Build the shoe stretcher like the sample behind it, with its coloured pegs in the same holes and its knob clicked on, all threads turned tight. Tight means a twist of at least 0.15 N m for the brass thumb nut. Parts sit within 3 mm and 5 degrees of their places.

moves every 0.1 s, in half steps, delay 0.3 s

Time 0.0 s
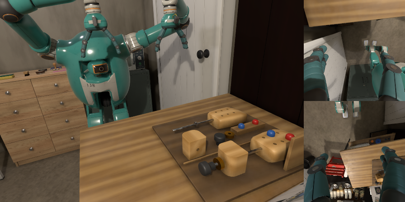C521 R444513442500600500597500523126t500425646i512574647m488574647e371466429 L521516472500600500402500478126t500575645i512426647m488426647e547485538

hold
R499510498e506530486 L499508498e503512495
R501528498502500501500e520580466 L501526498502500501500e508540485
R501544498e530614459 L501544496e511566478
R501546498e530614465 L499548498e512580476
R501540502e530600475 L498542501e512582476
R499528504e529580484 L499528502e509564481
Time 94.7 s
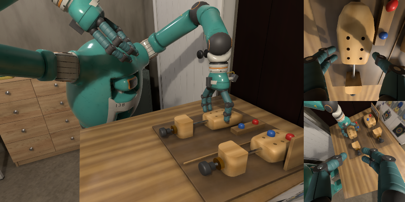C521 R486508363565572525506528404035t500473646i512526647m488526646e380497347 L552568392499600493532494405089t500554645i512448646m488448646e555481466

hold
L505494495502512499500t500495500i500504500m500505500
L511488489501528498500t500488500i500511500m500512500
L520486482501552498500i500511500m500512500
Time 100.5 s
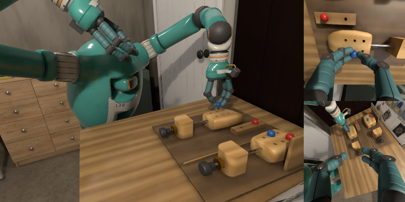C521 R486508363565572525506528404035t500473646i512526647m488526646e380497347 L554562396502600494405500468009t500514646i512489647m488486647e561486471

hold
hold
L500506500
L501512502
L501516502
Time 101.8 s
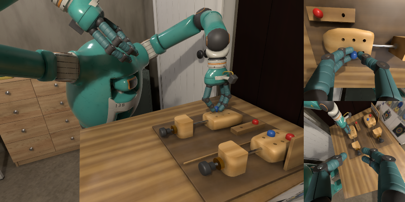C521 R486508363565572525506528404035t500473646i512526647m488526646e380497347 L554567397502600495405500468009t500514645i512490646m488486647e561489471

Lt500499500i500501500m500501500
L501500502t500501500i500499500m500499500
Lt500502500i500498500m500498500
Lt500503500i500497500m500497500
L500500500t500505500i500495500m500495500
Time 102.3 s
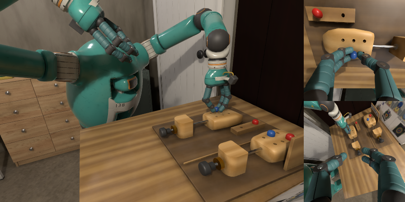C521 R486508363565572525506528404035t500473646i512526647m488526646e380497347 L554567397502600495405500468009t500514645i512490646m488485647e562489471

L500494500t500508500i500489500m500492500
L502486499t500508500i500491500
L507476496t500504500i500495500m500498500
L516472491t500501500m500501500
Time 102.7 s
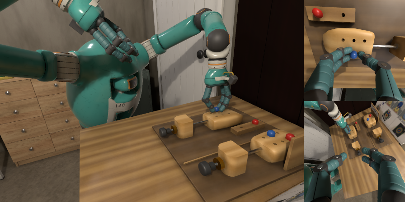C521 R486508363565572525506528404035t500473646i512526647m488526646e380497347 L554567397502600495405500468016t500517645i512486646m488482647e562489471

L535478482t500499500
L553488473502500501500
L562496469504500501500
L561502467e489520461
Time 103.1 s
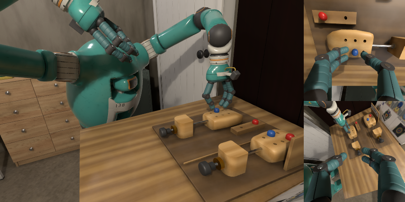C521 R486508363565572525506528404035t500473646i512526647m488526646e380497347 L555563396502600494405500468029t500524645i512478646m488477647e561488471

L558508470502500501500
L555510473502500501500
L553512473502500501500
L547510475502500499500
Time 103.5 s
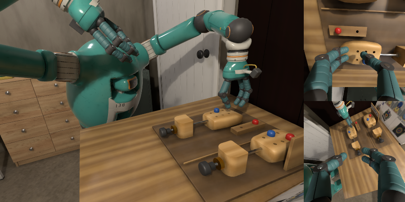C521 R486507363565572525506528404035t500473646i512526647m488526646e380497347 L570562389501600497405500468027t500523645i512478646m488478647e559493463

L535510482502500499500
L522506490
L511502495
hold
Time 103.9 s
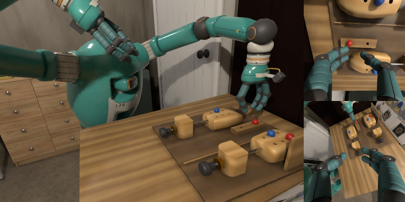C521 R486508363565572525506528404035t500473646i512526647m488526646e380497347 L580564384500600499405499468027t500523645i512478646m488478647e556501454

hold
hold
L500510500t500499500
L500524500
L502538499
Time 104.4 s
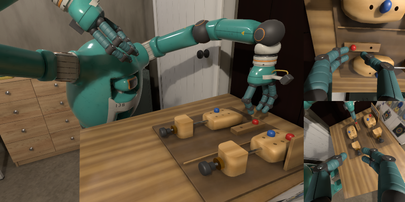C521 R486508363565572525506528404035t500473646i512526647m488526646e380497347 L582565383500600499405500468027t500523645i512478646m488478647e555502452

L502542499
L500536500
L499524498
L499510498
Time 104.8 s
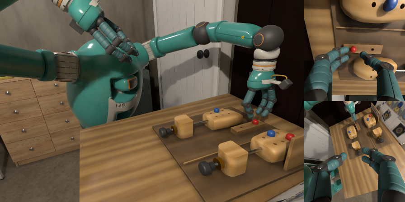C521 R486508363565572525506528404035t500473646i512526647m488526646e380497347 L583570383500600499405500468027t500522645i512478646m488478647e556505452

hold
hold
L498504501t500495500i500505500m500505500
hold
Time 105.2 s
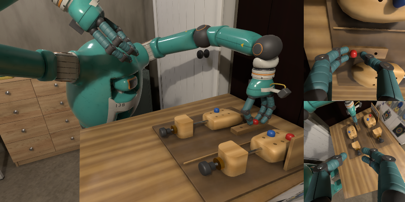C521 R486508363565572525506528404035t500473646i512526647m488526646e380497347 L583574383500600499405500468026t500522645i512478646m488479647e556507452

L501506502t500495500m500505500
Lt500495500i500505500m500505500
Lt500495500i500505500m500505500
Lt500495500i500505500m500505500
L500506500t500495500i500505500m500505500
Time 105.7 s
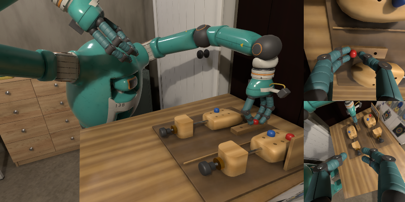C521 R485508363565572525506528404035t500473646i512526647m488526646e380497347 L582574383500600499405500468016t500517645i512484646m488483647e557507452

Lt500498499i500501499m500501499
Lt500495497i500503498m500504498
Lm500505498
Lt500495498i500504499
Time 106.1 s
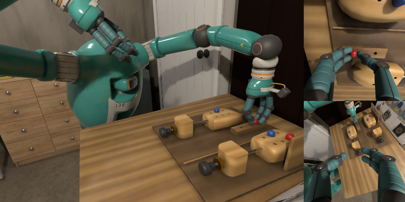C521 R485508363565572525506528404035t500473646i512526647m488526646e380497347 L582574383500600499405500468011t500515646i512487647m488486647e557507452

L500504500m500504499
L500500500i500503499
L500492500
L498478501
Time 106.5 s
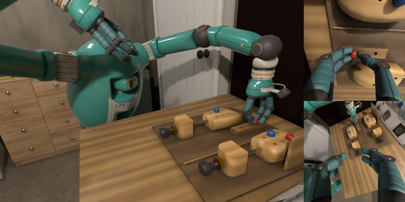C521 R485508363565572525506528404035t500473646i512526647m488526646e380497347 L582574383500600499405500468010t500514645i512487646m488486646e557507452

L495462504
L484450509498500499500
L471446514
L452456521498500499500e509446541
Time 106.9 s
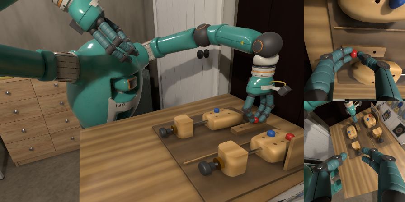C521 R486508363565572525506528404035t500473646i512526647m488526646e380497347 L582570383500600499405500468010t500514645i512487646m488486646e557504453

L437472528496500499500e513450546
L438488530496500499500e510458545
L445500526e507474533
L461506517498500501500
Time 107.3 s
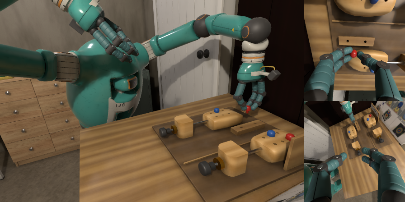C521 R486508363565572525506528404035t500473646i512526647m488526646e380497347 L572561387501600496405500468010t500514645i512487646m488486646e559493462

L478506510
L491502505
hold
hold
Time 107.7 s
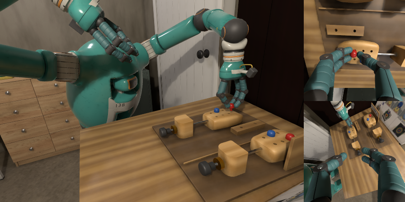C521 R486508363565572525506528404035t500473646i512526647m488526646e380497347 L563561391502600494405500468010t500514645i512487646m488486646e560490467

hold
L500506500
L500512500
L500516500
L500518500
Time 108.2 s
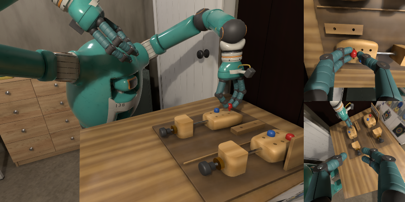C521 R486508363565572525506528404035t500473646i512526647m488526646e380497347 L563561391501600494405500468010t500514645i512487646m488486646e560490467

L500518500
L500516500
L500512500
L500508500
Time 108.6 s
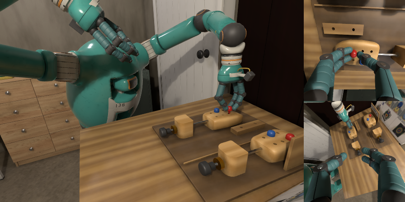C521 R486508363565572525506528404035t500473646i512526647m488526646e380497347 L563565391501600495405500468010t500514645i512487646m488486646e561491467

L500504500
hold
hold
Lt500498499i500502499m500502499
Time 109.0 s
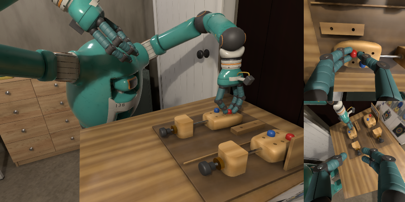C521 R486508363565572525506528404035t500473646i512526647m488526646e380497347 L563567391501600495405500468010t500514645i512487646m488486646e561492467

L500500500t500499500i500501500m500501500
Lt500502500i500498500m500498500
Lt500503500i500497500m500497500
Lt500504500i500496500m500495500
L500498500t500508500i500491500m500492500
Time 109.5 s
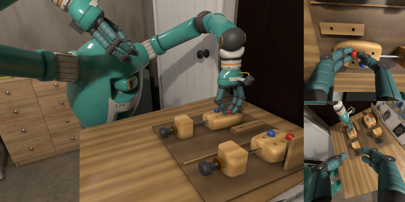C521 R486508363565572525506528404035t500473646i512526647m488526646e380497347 L563567391501600495405500468012t500515645i512487646m488486646e561492467

L500492500t500511500i500488500m500488500
L499484498t500509500i500490500m500491500
L498470499
L493456498i500497500
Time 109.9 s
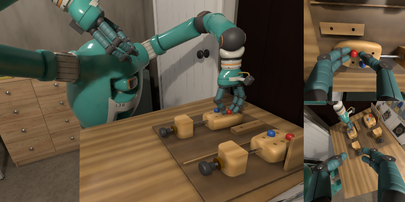C521 R486508363565572525506528404035t500473646i512526647m488526646e380497347 L563567391501600495405500468028t500523645i512479646m488477646e561492467

L484444496t500501500
L475436490
L467430486e475462490
L465432487e474464488
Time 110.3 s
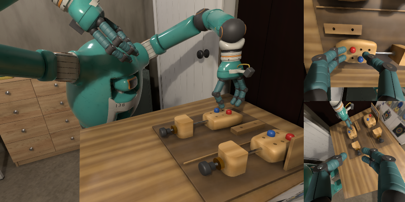C521 R486508363565572525506528404035t500473646i512526647m488526646e380497347 L562559391501600494405500468039t500528645i512473646m488472646e560490467

L473448491
L482468495
L493486496
hold
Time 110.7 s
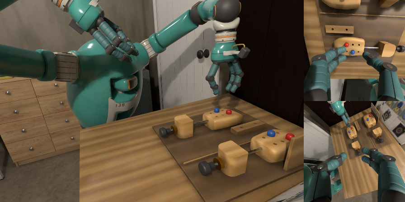C521 R485507363565572525506528404035t500473646i512526647m488526646e380497347 L554544388502600494405500468039t500529645i512472646m488472646e555482465

hold
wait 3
L500500500499500498500
hold
hold
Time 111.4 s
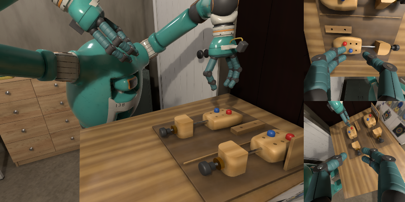C521 R486508363565572525506528404035t500473646i512526647m488526646e380497347 L553542387501600495405500468039t500529645i512472646m488472646e554481465

hold
hold
hold
hold
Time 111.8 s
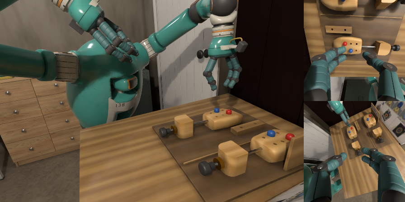C521 R486508363565572525506528404035t500473646i512526647m488526646e380497347 L553542388502600494405500468039t500529645i512472646m488472646e554481465

hold
hold
hold
hold
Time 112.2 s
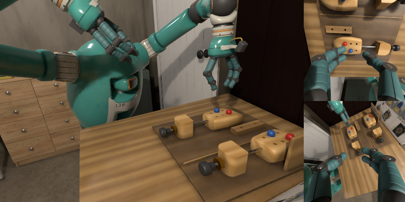C521 R486508363565572525506528404035t500473646i512526647m488526646e380497347 L553542387502600494405500468039t500529645i512472646m488472646e554481465

hold
hold
hold
hold
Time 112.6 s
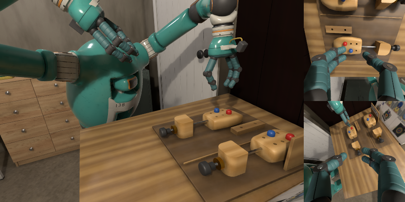C521 R486508363565572525506528404035t500473646i512526647m488526646e380497347 L553542387502600494405500468039t500529645i512472646m488472646e554481465

done
